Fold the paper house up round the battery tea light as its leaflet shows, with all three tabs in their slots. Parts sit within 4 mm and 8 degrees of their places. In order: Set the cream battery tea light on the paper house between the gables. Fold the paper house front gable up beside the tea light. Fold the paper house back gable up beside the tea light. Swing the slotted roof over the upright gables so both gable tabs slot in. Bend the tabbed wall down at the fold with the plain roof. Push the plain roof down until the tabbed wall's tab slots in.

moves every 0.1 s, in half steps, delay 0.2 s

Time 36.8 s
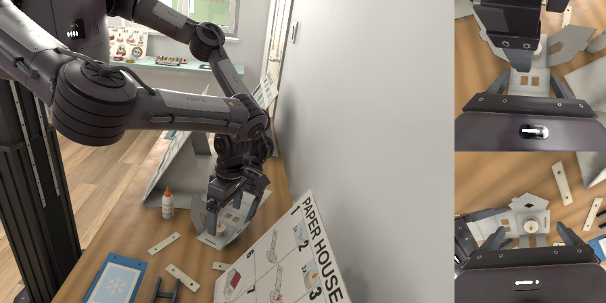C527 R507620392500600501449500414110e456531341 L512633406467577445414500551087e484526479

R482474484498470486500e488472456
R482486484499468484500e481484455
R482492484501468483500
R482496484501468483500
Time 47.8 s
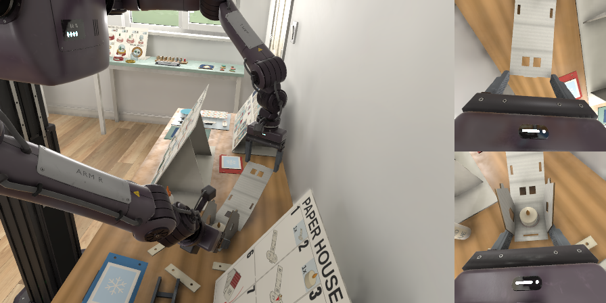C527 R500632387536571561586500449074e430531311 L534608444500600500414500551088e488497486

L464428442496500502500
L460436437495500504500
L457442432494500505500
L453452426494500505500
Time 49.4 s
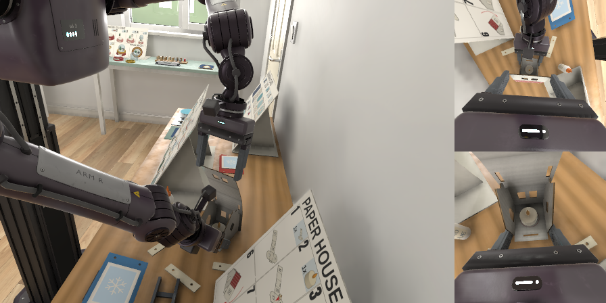C527 R500632387536571561586500449074e430532311 L499584385491598484414500551088e486488464

L485518481
L487516485
L487516485
L488514486
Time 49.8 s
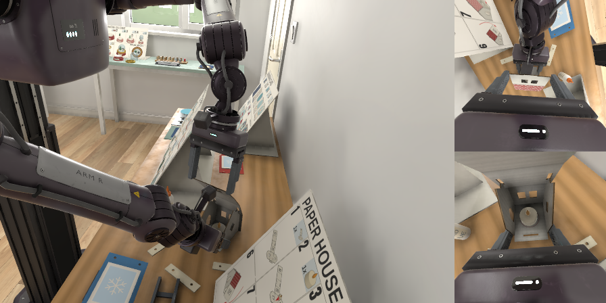C527 R500632387536571561586500449074e430532311 L496588379489598482414500551088e486492460

L490514490
L490514490
L490516490
L492516491
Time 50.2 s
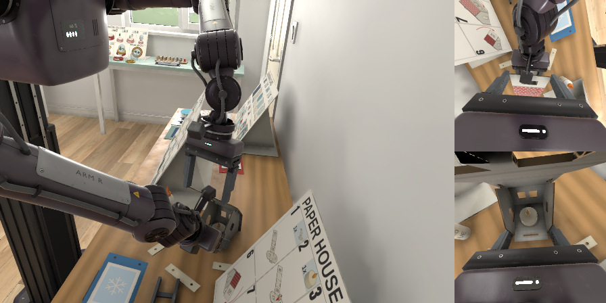C527 R500632387536571561586500449074e430532311 L494592376489598482414500551088e485494456

L492516491
L492516491
L492516491
L490516493
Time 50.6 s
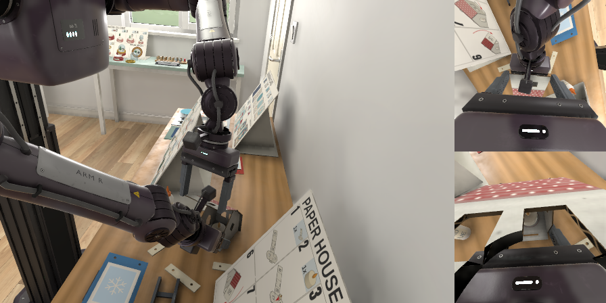C527 R500632387536571561586500449074e430532311 L492596373489598482414500551088e484497453

L492516494
L494510498
hold
hold
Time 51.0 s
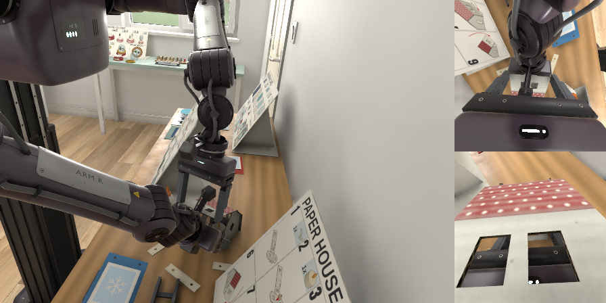C527 R500632387536571561586500449074e430532311 L491599371490598482414500551088e483499450

hold
hold
hold
L498500503
hold
hold
hold
R499498502500500500527 L498498503500500500514
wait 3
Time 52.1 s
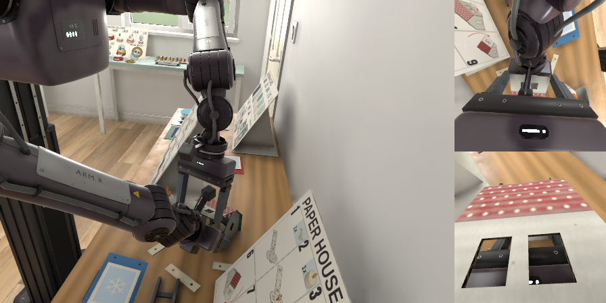C527 R500632387536571561586500449074e430532311 L491600371490598482414500551088e483500450

hold
hold
R494490495 L505502514496500502500
R486476482 L516510532491500506500
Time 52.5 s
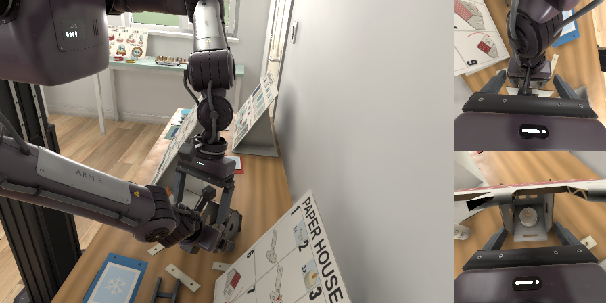C527 R500632387536571561586500449101e430532311 L491600371489598482414500551102e483500450

R479462469 L526518552483500509500
R474454462499500502500 L533524563477500513500
R470448457494498505500 L533528566472500517500
R470440454487498507500e471446468 L532526560468500519500
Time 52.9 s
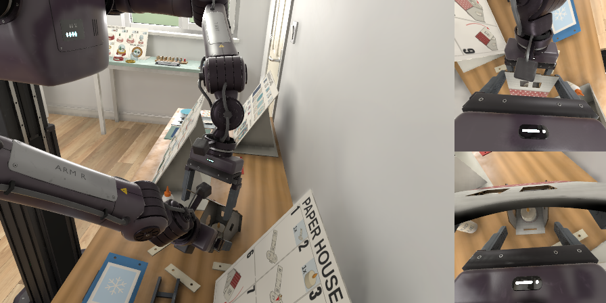C527 R497627382536571560586500449101e426528307 L495603379484595474414500551102e486501459

R468432450481500511500e472442471 L530526556468498519500
R468428450473500515500e475442476 L528524552469498517500
R473428459469500517500e494450488 L518526539475500513500
R484432475468500519500 L507528518484500508500
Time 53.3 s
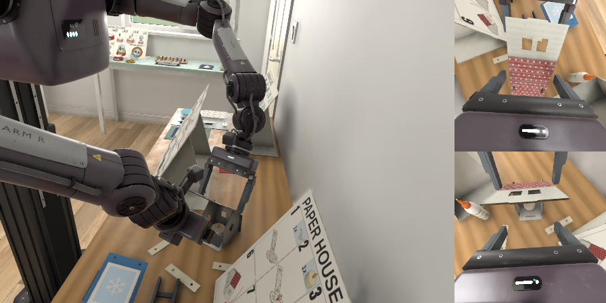C527 R491613371531580552586500449101e418517299 L503609391472584453414500551102e488509479

R495438494467500520500 L499524502492500504500
R506444512466500522500
R513448523466500522500
R515452527468500519500
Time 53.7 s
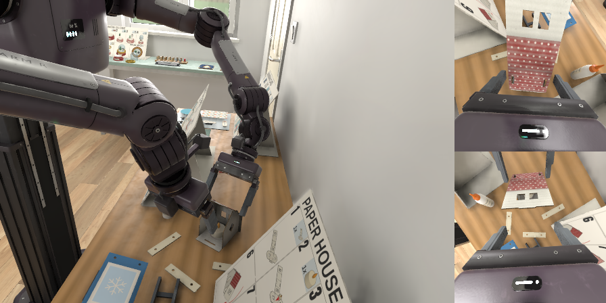C527 R488599367519593532586500449101e420507298 L504614394467577445414500551102e487516484

R512460527473500515500 L498498503
R507470520480500513500
R503480512487500507500
R501492506
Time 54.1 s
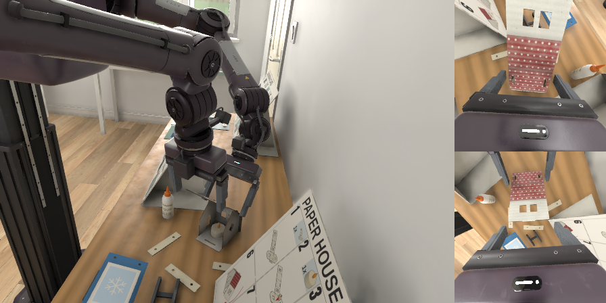C527 R491590372507599511586500449101e439502308 L505614394468577445414500551102e487517484

hold
hold
hold
hold
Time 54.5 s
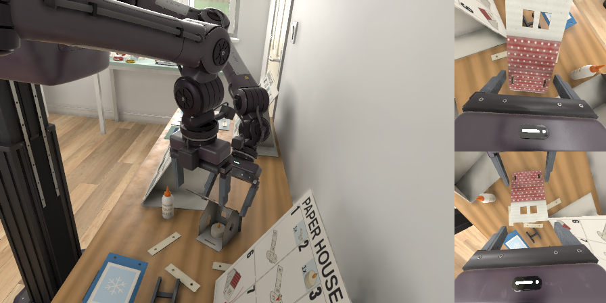C527 R492588372504600507586500449101e444500312 L504614394468577445414500551102e487516484

hold
hold
R498498503
hold
hold
hold
L499498502500500500496
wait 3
L496500502500500500496
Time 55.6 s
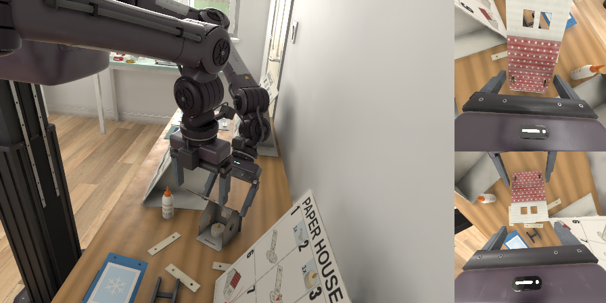C527 R492588373504600507586500449101e444500312 L505614394468577445414500551102e487516484

hold
L498498503500500500496
L499498502
L499498502500500500496
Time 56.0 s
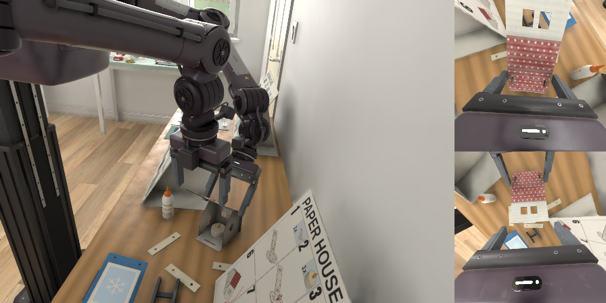C527 R492588373504600507586500449101e444500312 L504614394467577445414500551094e487517484

hold
L497498500500500500496
hold
R498506503 L497502500500500500496
R499516504e511502509 L497506500
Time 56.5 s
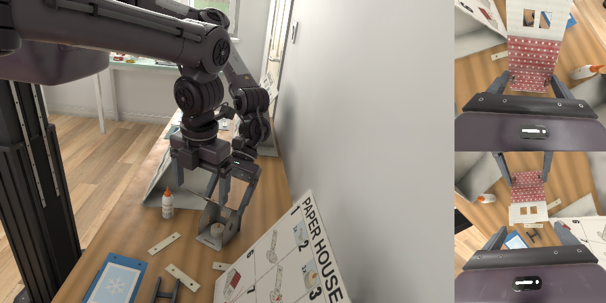C527 R492588373504600507586500449101e444500312 L504614394467577445414500551087e487516484

R501522506 L497508500500500500505
R504522505
R502518504
R499508502
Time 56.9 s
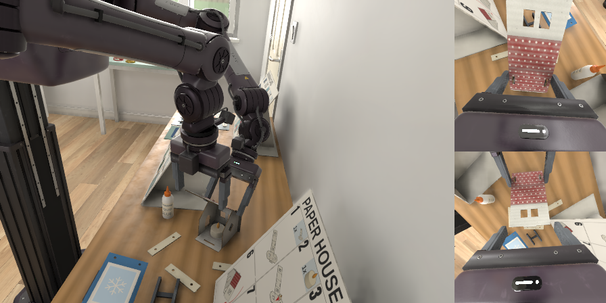C527 R492592374504600507586500449101e445501313 L504614394467577445414500551087e487517484

hold
hold
hold
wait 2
R500498500
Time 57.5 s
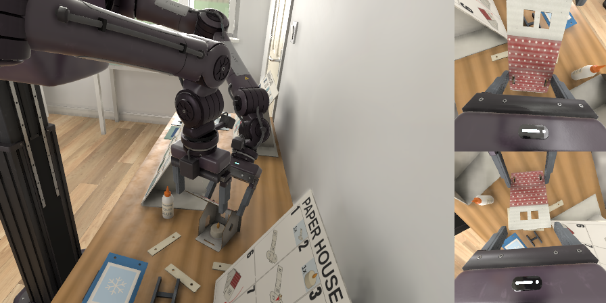C527 R492594374504600507586500449101e445502314 L504614394467577445414500551087e487517483

hold
hold
hold
R499498502500500500496
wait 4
R498500499500500500496
hold
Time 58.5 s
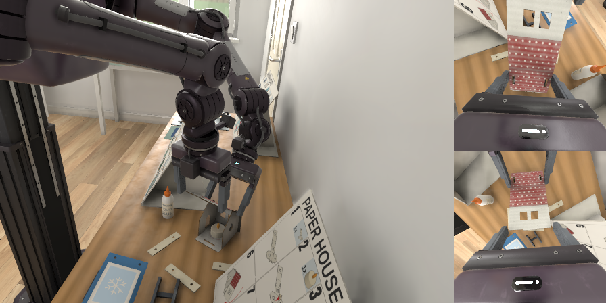C527 R492594374504600507586500449097e445502314 L504614394467577445414500551087e487517483

R499500502500500500496
hold
R499498502500500500496
hold
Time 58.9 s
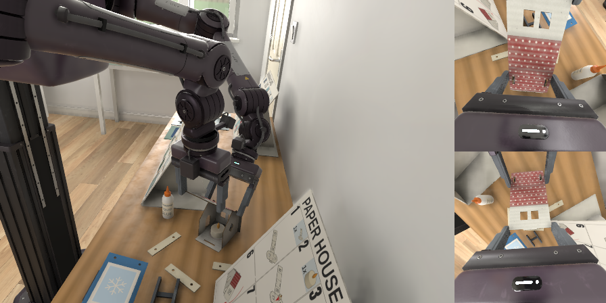C527 R492594374504600507586500449089e445502314 L505614394467577445414500551087e487517483

hold
R498500499501500498500
R498502499506500495496
R497506498514500491500
R497510498523500487500
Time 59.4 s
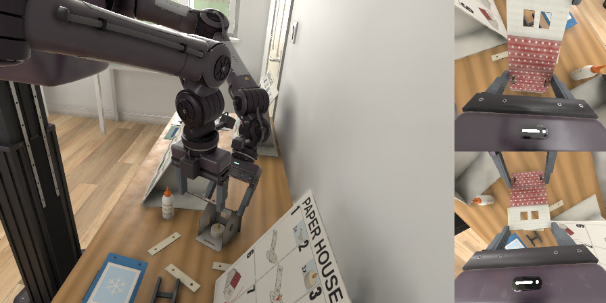C527 R492594374504600508586500449088e445502314 L505614394468577444414500551087e487517483

R495512496527500485505
R497514498531500483500
R498516499532500481500
R497516500532500481500
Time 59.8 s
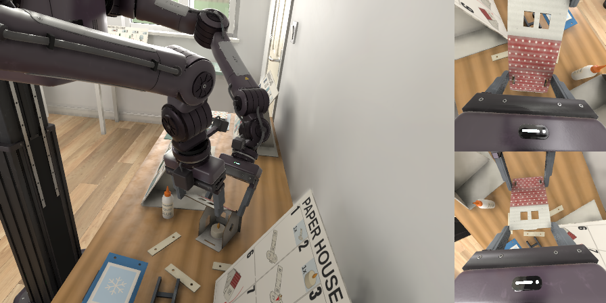C527 R491596373513597522586500449087e435505305 L505615394468577444414500551087e487517483

R499516502533500483500
R499516504533500483500
R499516504531500483500
R499516504529500485500
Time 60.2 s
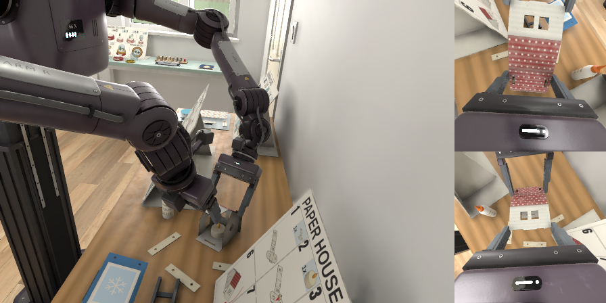C527 R491600372527586544586500449087e419510298 L505615394468577445414500551087e487517483

R499524504521500489500e490512500
R501538506
R505548514
R510548523
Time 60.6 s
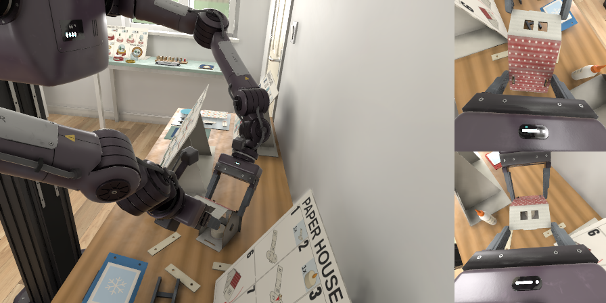C527 R491604372537571560586499449088e411513296 L505615394468577445414500551087e487517483

R514542528500498503505
R514536534
R518528536
R516518535
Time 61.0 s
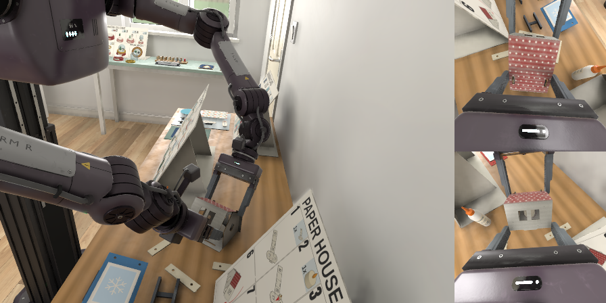C527 R493614375537571560585499448088e417518299 L505615394468577444413500550087e487517483

R511508526
R502504514
hold
hold
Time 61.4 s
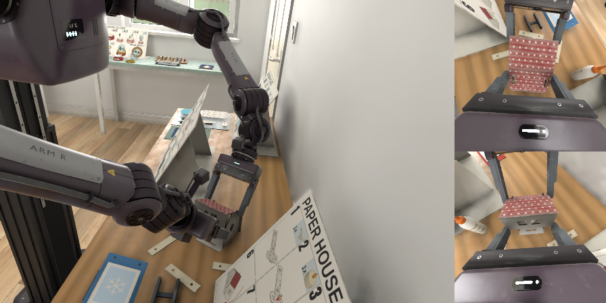C527 R497618381537570561585500448088e422523303 L505615394468577444413500550087e487517484

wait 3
R499500504499498502511
hold
hold
R498498503
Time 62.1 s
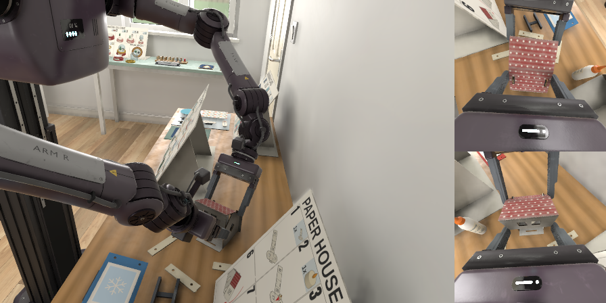C527 R497618382537571560585500448088e423523303 L505615394468577444413500550087e487517484

hold
hold
R495490496497498500500
R491472488493498502500
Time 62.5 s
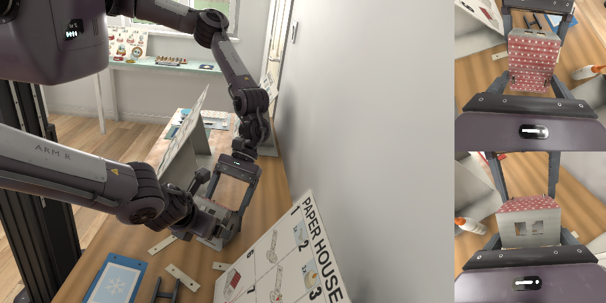C527 R497618382536571561586500448098e423523303 L505615394468577444414500550087e487517483

R495458494487500507500
R504456511476500515500e537468508
R512458524471500518500e565468524
R515456529468500519500
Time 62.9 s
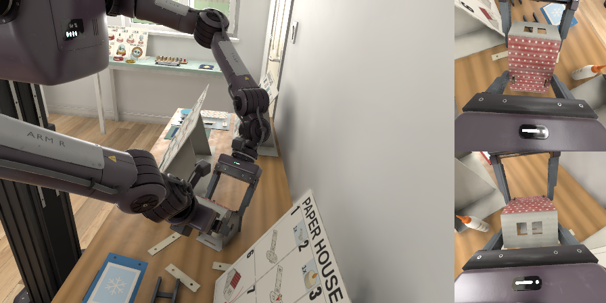C527 R496613380534575557586500449098e422519302 L505615394468577445414501551087e487517483

R515458527468500519500
R512460524471500518500
R510466520477500513500
R507476513484500508500
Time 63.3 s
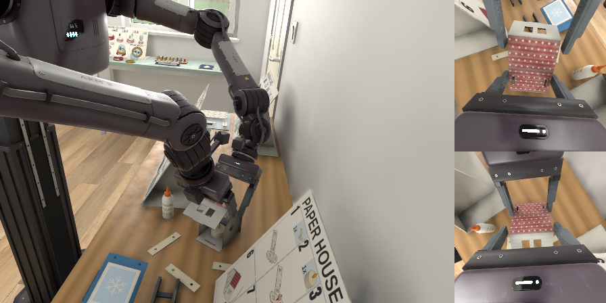C527 R499604386523589539586500449098e436513308 L505615394468577444414500551087e487517483

R502486507489500504500
hold
hold
hold
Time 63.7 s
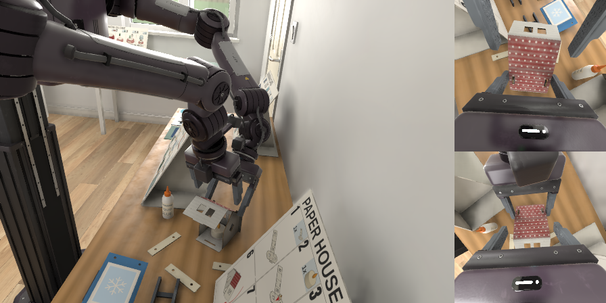C527 R501599389516595527586500449098e446509315 L505615394468577444414501551087e487517483

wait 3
R499500502
R499502502
hold
hold
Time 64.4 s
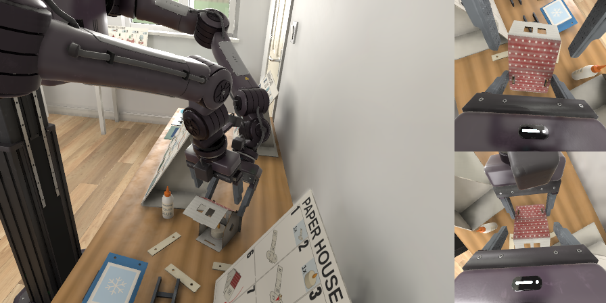C527 R501599389516595526586500449098e446509315 L505615394468577444414501551087e487517483

hold
R497498500500500500462
hold
R499498502
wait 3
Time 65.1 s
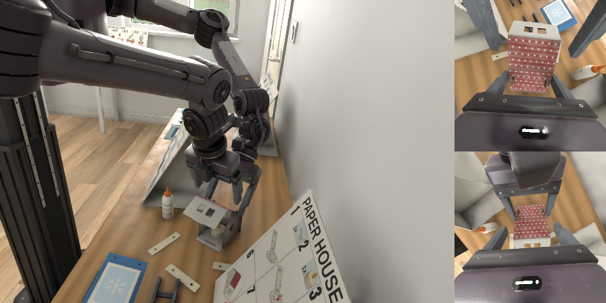C527 R501599389516595526586500449096e446509315 L505615394468577444414501551087e487517483

hold
hold
R494506495
R489518484
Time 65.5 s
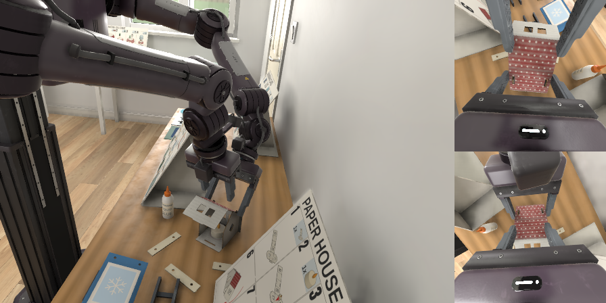C527 R501599389516595526586500449060e446509315 L505615394468577444414501551087e487517483

R486530479508500496500
R486536479520500490500
R488540483527500485500
R492544491532500481500
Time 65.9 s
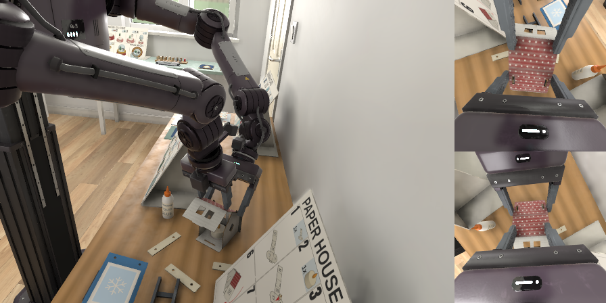C527 R499604386518594530586500449060e443511313 L505615394468577444414501551087e487517483

R496542499529500482500
R499534504524500485500
R504526508519500489500
R504520508510500493500e501514506
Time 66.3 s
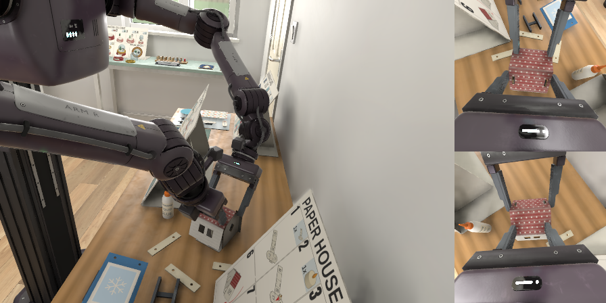C527 R498613384529582549586500449061e430518305 L505615394468577445414501551087e487517483

R504514508505500496500
R503508510
R503506510
R503506510
